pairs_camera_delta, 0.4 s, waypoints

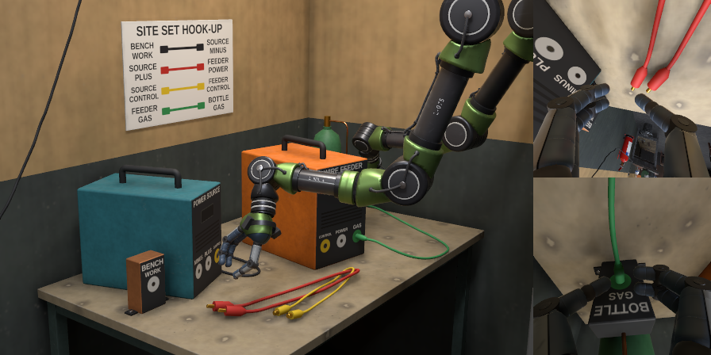R 315 68 2370, -20 92 33, -59 16 -79, 27, tips 0 -23 130, 12 22 130, -12 22 130. L -83 213 1694, -53 83 16, 53 47 -70, 35, tips 0 27 145, 12 -25 147, -12 -25 147. Base. Camera 712, 0 -97 -24

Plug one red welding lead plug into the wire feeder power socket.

R: position x=+0 y=+0 z=+1 grip=+1 thumb thumb_x=+0 thumb_y=+0 thumb_z=-1 index index_x=+0 index_y=+0 index_z=+0 middle middle_x=+0 middle_y=+1 middle_z=+0 | L: position x=-11 y=+21 z=-13 rotation rx=-8.9 ry=+9.4 rz=+0.4 thumb thumb_x=+0 thumb_y=-1 thumb_z=+1 index index_x=+0 index_y=+0 index_z=+0 middle middle_x=+0 middle_y=+0 middle_z=+0
